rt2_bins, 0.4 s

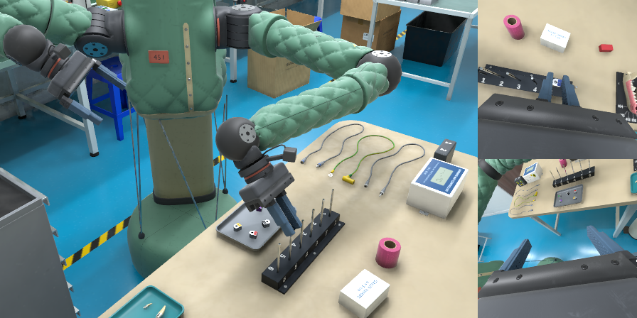R 621 -148 276, 16 77 -61, 86 -41 -29, 110. L 926 220 121, 47 47 -75, 71 -71 0, 18. Camera 1621 18 751, -83 11 -55, 13 99 0

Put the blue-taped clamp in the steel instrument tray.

0 128 128 128 128 128 128 0 106 121 153 128 128 120 233
